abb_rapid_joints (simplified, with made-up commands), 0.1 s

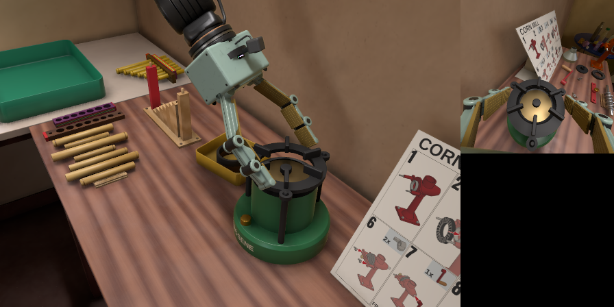R joints 10 48 101 -83 37 -47, 890 -356 960, 24 -65 -72, -94 -35 0, 144. Torso joints 155. Camera 480 -800 1397, 44 69 -58, 84 -54 0
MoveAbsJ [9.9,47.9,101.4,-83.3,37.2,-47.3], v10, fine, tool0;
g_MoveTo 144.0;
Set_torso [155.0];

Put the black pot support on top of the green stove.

MoveAbsJ [10.0,48.3,101.5,-84.0,37.0,-46.6], v60, fine, tool0;
g_MoveTo 132.6;
